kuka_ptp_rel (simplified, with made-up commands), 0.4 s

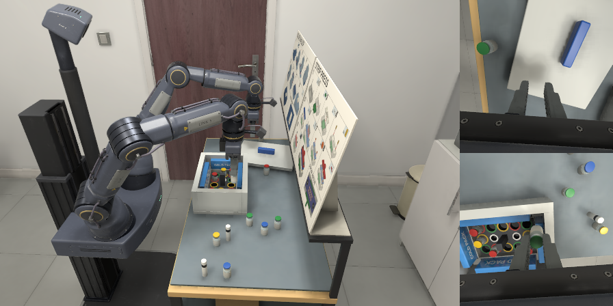R joints -7 35 30 70 -33 92 36, 504 -90 178, 0 0 -100, 1 -100 0, 18. L joints -10 37 -26 63 -4 79 -9, 564 314 104, 0 0 -100, 1 -100 0, 23. Torso joints 432. Base. Camera 559 -954 774, -7 85 -52, 100 7 -2

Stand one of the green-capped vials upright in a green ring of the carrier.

R: PTP_REL {A1 0.74, A2 1.91, A3 0.96, A4 9.57, A5 -1.75, A6 -9.14, A7 6.14}
R: GRIP(0.0)
L: PTP_REL {A1 11.03, A2 8.82, A3 -0.50, A4 -16.75, A5 4.26, A6 5.23, A7 -8.98}
